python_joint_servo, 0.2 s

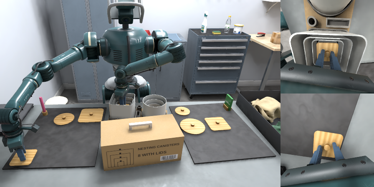R joints 77 49 -88 37 -89 78 -118, 543 -536 33, 0 0 -100, 97 26 0, 34. L joints 99 0 -110 110 -89 68 -9, 288 -61 73, 0 0 -100, 89 -46 0, 18. Torso joints 428. Base. Camera 1248 -148 696, -85 17 -49, 19 98 0
right.servo_j([1.339, 0.864, -1.544, 0.649, -1.545, 1.359, -2.053])
right.gripper.move(0.034)
left.servo_j([1.724, -0.006, -1.926, 1.924, -1.549, 1.189, -0.152])
left.gripper.move(0.018)
torso.move(0.428)
base.move(0.000, 0.000, 0.000)

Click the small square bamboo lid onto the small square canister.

right.servo_j([1.337, 0.861, -1.543, 0.645, -1.544, 1.357, -2.056])
right.gripper.move(0.009)
left.servo_j([1.718, -0.010, -1.933, 1.921, -1.557, 1.185, -0.149])
left.gripper.move(0.009)
